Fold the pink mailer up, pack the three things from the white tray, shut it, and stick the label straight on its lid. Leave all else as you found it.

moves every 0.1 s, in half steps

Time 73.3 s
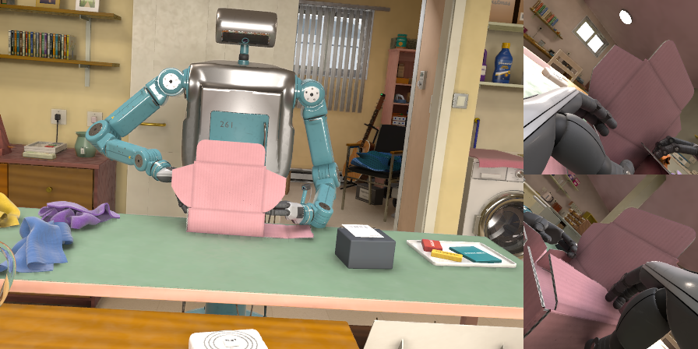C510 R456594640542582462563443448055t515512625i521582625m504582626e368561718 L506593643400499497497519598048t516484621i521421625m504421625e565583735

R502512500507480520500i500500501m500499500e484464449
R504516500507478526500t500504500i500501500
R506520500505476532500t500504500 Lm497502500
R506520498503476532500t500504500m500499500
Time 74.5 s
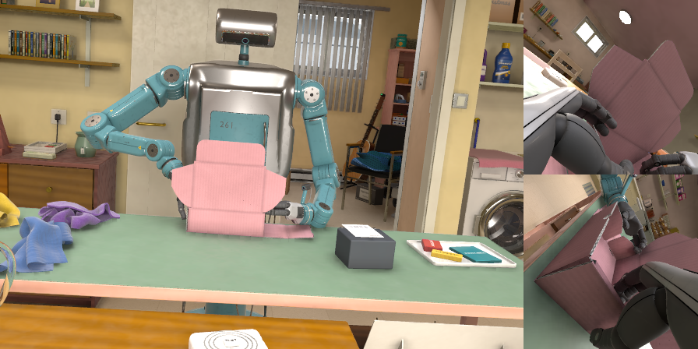C510 R456603640504589455598489487042t515525625i521583625m504583626e370554700 L506593643400499497497519598048t516483621i521421625m504420625e565584735

R494510498467486515500t500504500i500499500
R496508498465488512500t500504500
R496508498465488510500t500504500i500499500
R498508498464488508500t500504500
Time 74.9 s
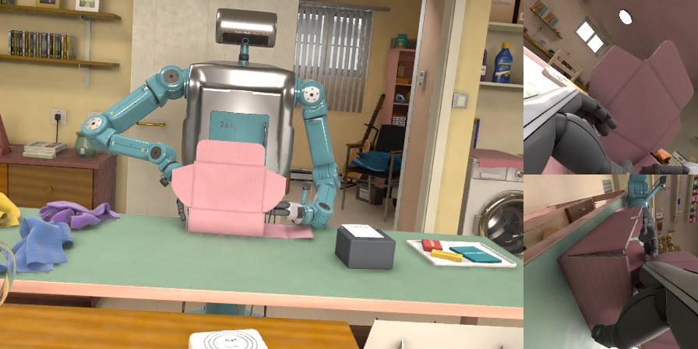C510 R455604639502576435600496498038t515530625i521583625m504583626e369556704 L506593643400499497497519598048t516483621i521421625m504420625e565583735

R496506498470492507500t500503500
R494502498482496505500t500504500i500499501
R494500496492498504500t500504500
R496500496496500502500t500504500i500499500
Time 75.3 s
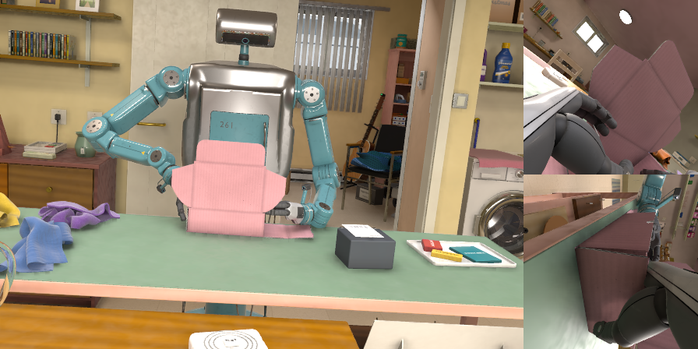C510 R454604638502566424600500503035t515535625i521586626m504583626e368558709 L506593643400499497497519598048t516483621i521421625m504420625e565583735

Rt500504500i500501500
Rt500504500i500501500
Rt500504500i500501500
Rt499505500i500501500
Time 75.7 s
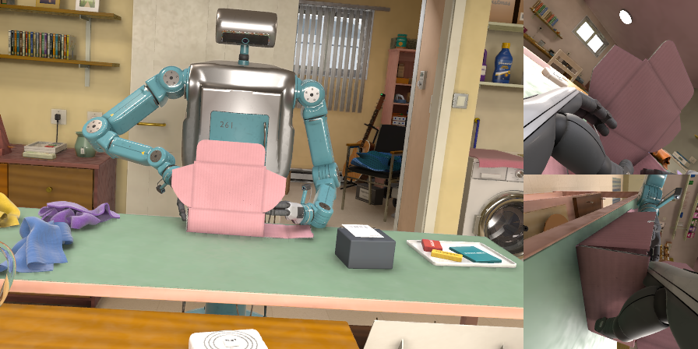C510 R453603638502565424600500502031t516539625i521588626m504583626e368558709 L506593643400499497497519598048t516483621i521421625m504420625e565583735

R500502498t500502499m500499500
Rt501510496i500494500m500496499
Rt502518493i500487500m500493499
Rt502523489i500483499m500491498
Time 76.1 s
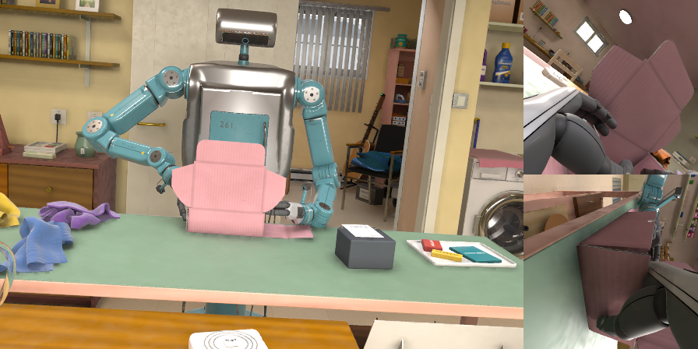C510 R453604638501565424600500502024t515543624i521585626m505580625e368558709 L506593643400499497497519598048t516483621i521421625m504420625e565583735

Rt502520490
Rt503522489i499490499m500495499
Rt503524487i499488499m500494499
Rt504527485i499485498m500493498 Lt488512499
R506496500 Lm497503499
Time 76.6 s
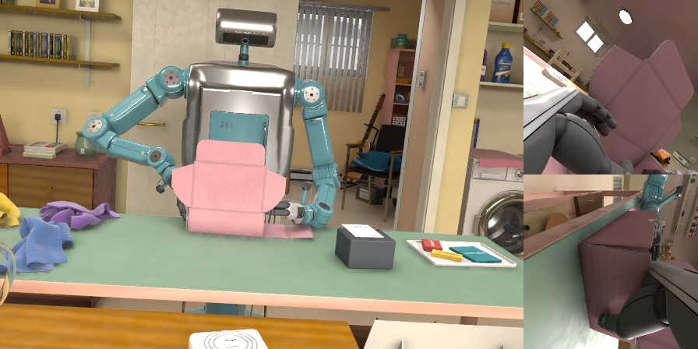C510 R453604638501565424600501501018t515546623i521580626m504577624e368558709 L506593643400499497497519598048t516483621i521421625m504420625e565583735

R508492500t504530485i500483497m500491498
R508492500
hold
hold
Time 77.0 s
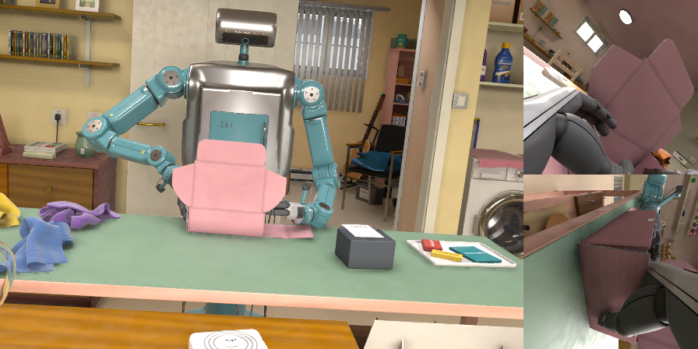C510 R453603638500565424600501501015t516546623i521578625m504575624e368558709 L506593643400499497497519598048t516484621i521421625m504421625e565583735

hold
Ri499487498
Rt503529484
hold
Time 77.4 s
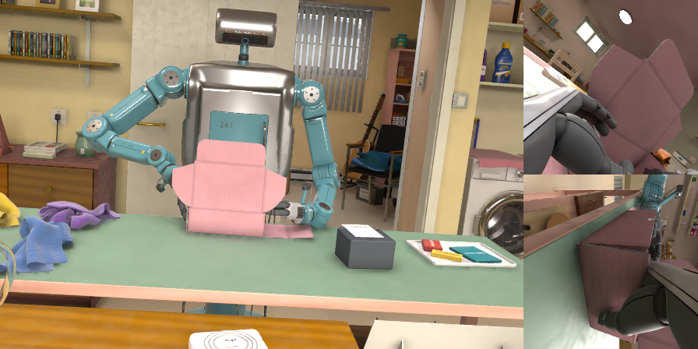C510 R453603638500566425600501501013t516547623i521576625m504574624e368558709 L506593643400499497497519598048t516484621i521421625m504421625e565583735

hold
hold
hold
Ri500489498 Lm497502500
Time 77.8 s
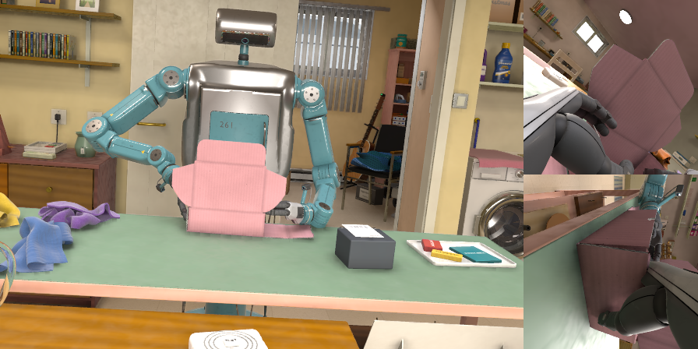C510 R453603638500566425600501501012t516547623i521575625m504573624e368558708 L506593643400499497497519598048t516484621i521421625m504421625e565583735

hold
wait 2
R510494500
R510490500
hold
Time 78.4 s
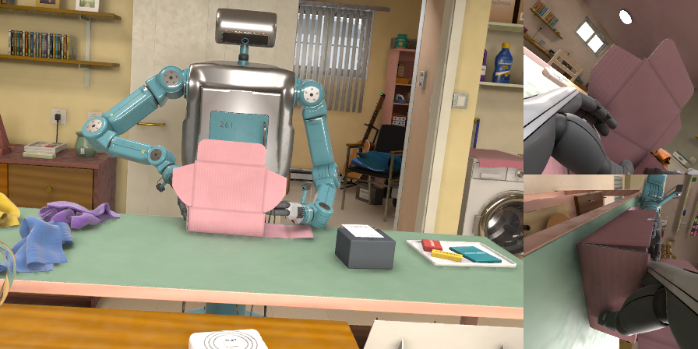C510 R453603638500566425600501501012t516547623i521575625m504573624e368557708 L506593643400499497497519598048t516484621i521421625m504421625e565583735

hold
hold
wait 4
Lm497502501
hold
